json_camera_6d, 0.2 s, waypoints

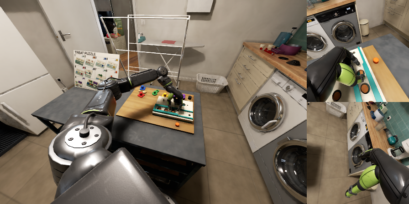R 474 148 78, 0 74 67, 71 -47 53, 96, tips 15 -12 123, 21 106 124, 4 106 125, -13 107 122, -28 104 102. L 125 39 612, -8 95 30, -97 -15 21, 17, tips 15 -25 125, 15 -69 125, 7 -43 74, -10 -40 66, -21 -39 59. Base. Head 45 42. Camera 507, 0 -74 -67
{"right": {"position": [0.474, 0.148, 0.078], "rotation": [-0.707, -0.474, 0.525, 0.707, -0.473, 0.526], "gripper": 0.096, "thumb": [0.015, -0.012, 0.123], "index": [0.021, 0.106, 0.124], "middle": [0.004, 0.106, 0.125], "ring": [-0.013, 0.107, 0.122], "little": [-0.028, 0.104, 0.102]}, "left": {"position": [0.125, 0.039, 0.612], "rotation": [-0.246, 0.273, -0.930, -0.966, -0.149, 0.211], "gripper": 0.017, "thumb": [0.015, -0.025, 0.125], "index": [0.015, -0.069, 0.125], "middle": [0.007, -0.043, 0.074], "ring": [-0.010, -0.040, 0.066], "little": [-0.021, -0.039, 0.059]}, "base": [0.000, 0.000, 0.000], "head": [0.785, 0.733]}

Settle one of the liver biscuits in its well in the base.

{"right": {"position": [0.473, 0.148, 0.078], "rotation": [-0.707, -0.474, 0.525, 0.707, -0.473, 0.526], "gripper": 0.096, "thumb": [0.015, -0.012, 0.123], "index": [0.021, 0.106, 0.124], "middle": [0.004, 0.106, 0.125], "ring": [-0.013, 0.107, 0.122], "little": [-0.028, 0.104, 0.102]}, "left": {"position": [0.125, 0.039, 0.612], "rotation": [-0.250, 0.277, -0.928, -0.965, -0.153, 0.214], "gripper": 0.017, "thumb": [0.015, -0.025, 0.125], "index": [0.015, -0.070, 0.125], "middle": [0.007, -0.043, 0.074], "ring": [-0.010, -0.040, 0.066], "little": [-0.021, -0.040, 0.059]}, "base": [0.000, 0.000, 0.000], "head": [0.783, 0.733]}
